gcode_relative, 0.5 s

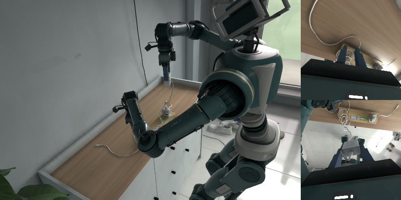R 356 76 393, -1 -2 -100, 35 -94 1, 53. L 518 174 110, 16 -19 -97, 32 -92 23, 24. Base. Camera -104 895 809, 49 -71 -50, -84 -53 -8

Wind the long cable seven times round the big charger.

T1 G91 G1 X0.0 Y0.0 Z0.0 A0.0 B0.0 C0.0 S43.8
T2 G91 G1 X4.0 Y-56.4 Z-24.5 A2.4 B4.8 C-16.8 S24.1
